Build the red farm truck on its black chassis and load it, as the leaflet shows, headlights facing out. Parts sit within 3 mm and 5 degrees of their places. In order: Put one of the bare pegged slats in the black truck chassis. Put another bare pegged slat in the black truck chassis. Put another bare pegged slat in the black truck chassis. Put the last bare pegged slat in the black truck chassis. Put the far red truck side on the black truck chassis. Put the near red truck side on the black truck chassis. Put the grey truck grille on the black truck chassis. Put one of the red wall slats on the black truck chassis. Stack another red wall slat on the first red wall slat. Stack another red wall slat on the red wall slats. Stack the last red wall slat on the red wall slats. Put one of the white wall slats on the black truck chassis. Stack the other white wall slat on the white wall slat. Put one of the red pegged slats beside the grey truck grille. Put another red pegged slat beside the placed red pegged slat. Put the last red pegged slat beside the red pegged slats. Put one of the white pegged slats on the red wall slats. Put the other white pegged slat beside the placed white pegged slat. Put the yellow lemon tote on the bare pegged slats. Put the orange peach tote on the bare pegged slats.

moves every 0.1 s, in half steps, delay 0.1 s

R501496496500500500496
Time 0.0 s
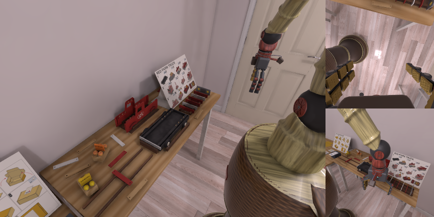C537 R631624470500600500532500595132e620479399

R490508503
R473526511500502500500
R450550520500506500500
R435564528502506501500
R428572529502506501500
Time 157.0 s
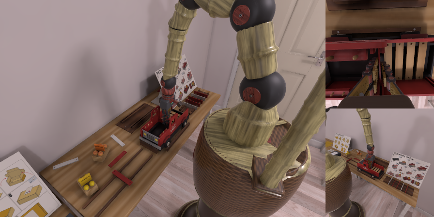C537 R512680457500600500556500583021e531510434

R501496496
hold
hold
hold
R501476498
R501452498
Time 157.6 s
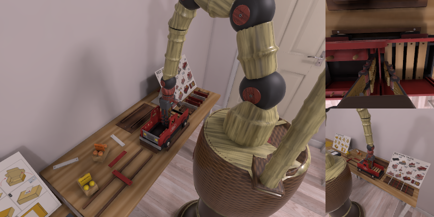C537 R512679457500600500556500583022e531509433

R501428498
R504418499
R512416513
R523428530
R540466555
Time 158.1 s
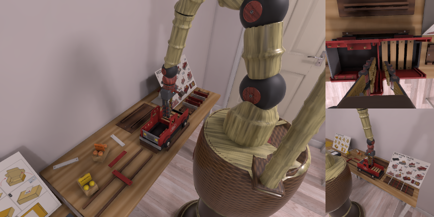C537 R514660460500600501556500583022e540495426

R556506574
R565530585
R565530590
R565528585
R566528583
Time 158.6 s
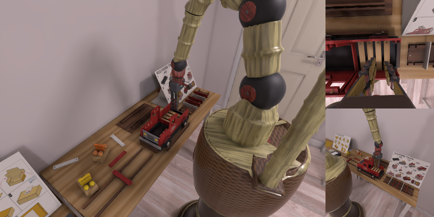C537 R528665481500600499556501583022e549501440

R566528583
R566530583
R565530585
R565530585
R565530585
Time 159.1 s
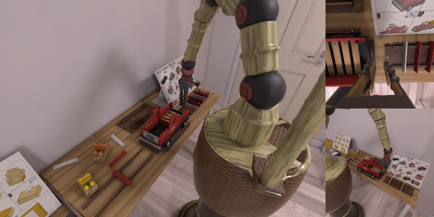C537 R546674505500600499556501583022e559512454

R566530583
R566528583503502499500
R563528580
R551530565
R537532550
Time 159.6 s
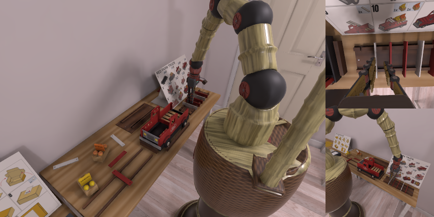C537 R560682523500600499556501583022e569525465

R521536525
R508536507
R501524498
hold
hold
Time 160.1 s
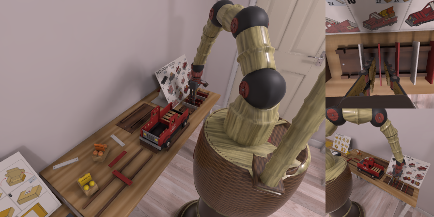C537 R562689527500600500556500583022e570532468

hold
hold
R501498496500500500478
hold
R501496498
hold
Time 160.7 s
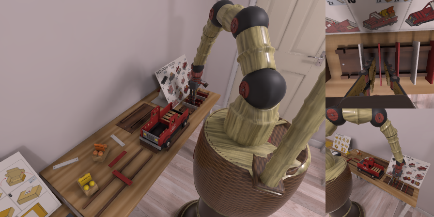C537 R562689526500600500556500583021e570533468

hold
hold
hold
hold
R501492496
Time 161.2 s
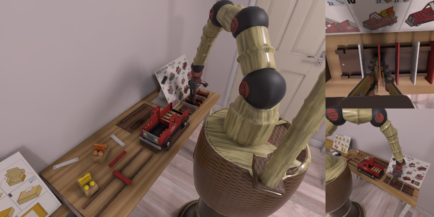C537 R562689527500600500556500583004e570532468

R501474496
R498454493
R484442475
R467442450501500503500
R449446429
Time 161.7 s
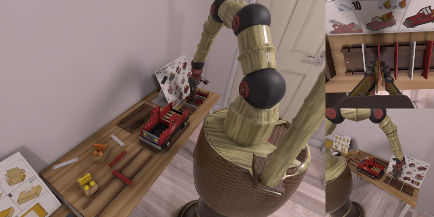C537 R560681524500600500556500583004e568523463

R443448418
R439450414499498502500
R439450414
R439450414501500504500
R439450414
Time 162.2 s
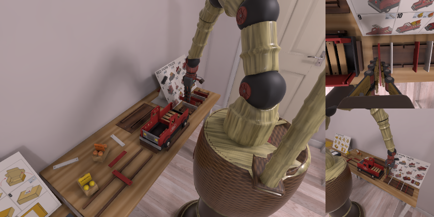C537 R545668503499600502556499583004e560507449

R440450412
R438450414499500502500
R438452412499498504500
R438452412499498504500
R438452412499500504500
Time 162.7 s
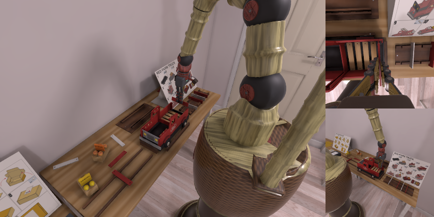C537 R530657482497600503556499583004e552494433

R438454414501500504500
R438454414
R442458419
R455474437499500502500
R470494459
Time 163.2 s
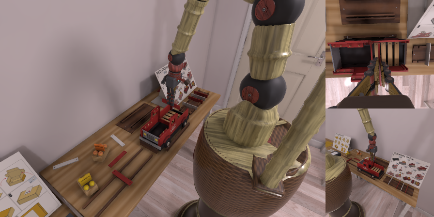C537 R514646461495600505556499583004e547485417

R486502480
hold
R501498498499500502500
hold
hold
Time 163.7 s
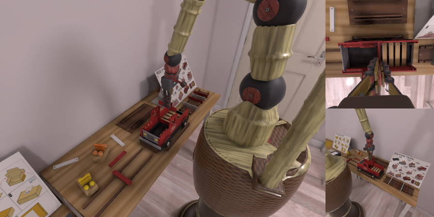C537 R512647457494600504556500583004e546485416

R501496498
hold
hold
R502496501
hold
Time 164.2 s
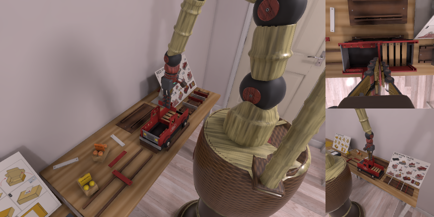C537 R511647457494600504556500583004e546485416

hold
hold
R501502496
R499508496
R501510498
R501508498500502500500
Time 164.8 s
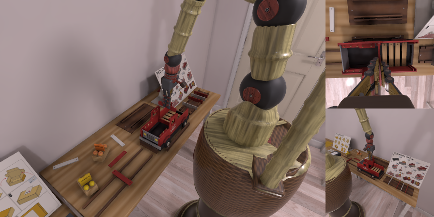C537 R511648457494600504556500583004e545486417

R506506496
R506504494500500500500
R506506494499500497500
R501510496498500495500
R498516499495500492500
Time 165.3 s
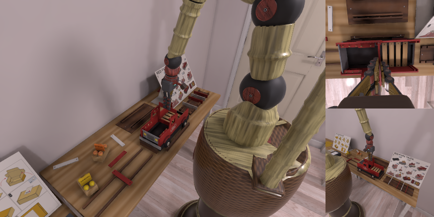C537 R512650457495600503556500583004e544488419

R495520502493500491500
R497532501
R501546498499500497500
R501556496
R501560496
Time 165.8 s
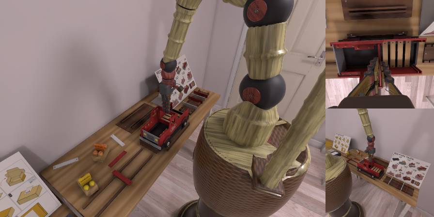C537 R511661458501600499556500583004e538496425

R501554498
R503544499
R503528497
R501518496
R501506496
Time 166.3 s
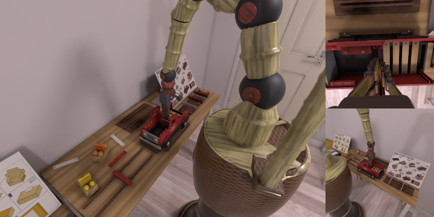C537 R511671458500600500556500583004e534504430

hold
hold
hold
R501498498500500500516
hold
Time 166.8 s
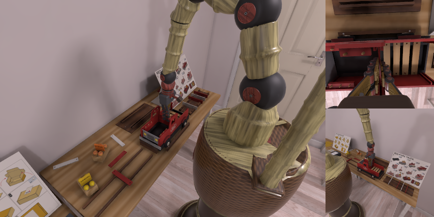C537 R511672458500600500556500583004e534504430

hold
hold
hold
hold
hold
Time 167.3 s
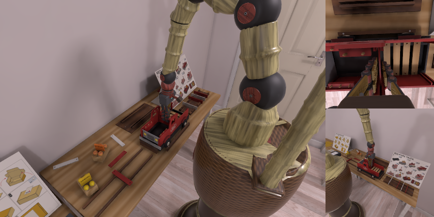C537 R511672458500600500556500583021e534504431

hold
hold
hold
R503476497
R503452499
R505428504
